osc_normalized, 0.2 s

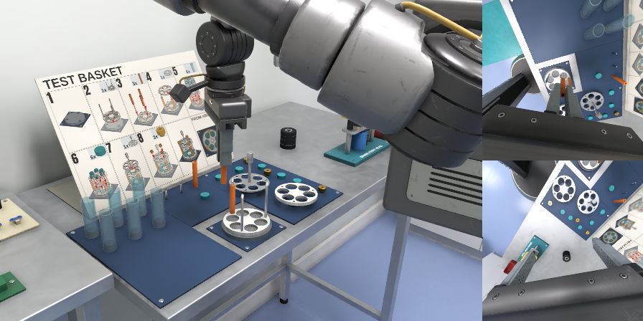R 450 -210 265, -1 0 -100, 74 67 0, 110. L 449 90 140, 1 0 -100, 79 -62 1, 10. Base. Camera -13 726 492, 51 -76 -42, -83 -56 1

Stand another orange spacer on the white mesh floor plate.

[0.000, 0.000, 0.000, 0.000, 0.000, 0.000, -1.00, -0.162, 0.021, -0.007, 0.000, 0.000, 0.000, 0.87, 0.000, 0.000, 0.000]
